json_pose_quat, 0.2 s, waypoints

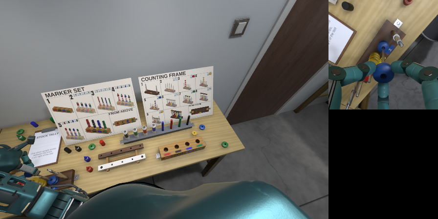R 497 284 968, 0 0 -100, -97 24 0, 28, tips 0 -22 152, 19 11 152, -20 12 152. Base. Head -35 52. Camera 92 -43 1526, 50 -35 -79, -57 -82 0
{"arm": {"position": [0.497, 0.284, 0.968], "rotation": [0.002, -0.618, 0.786, -0.001], "gripper": 0.028, "thumb": [0.000, -0.022, 0.152], "index": [0.019, 0.011, 0.152], "middle": [-0.020, 0.012, 0.152]}, "base": [0.000, 0.000, 0.000], "head": [-0.610, 0.907]}

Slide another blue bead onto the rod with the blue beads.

{"arm": {"position": [0.497, 0.283, 0.953], "gripper": 0.013, "thumb": [0.000, -0.012, 0.148], "index": [0.010, 0.004, 0.148], "middle": [-0.009, 0.001, 0.146]}, "head": [-0.608, 0.907]}
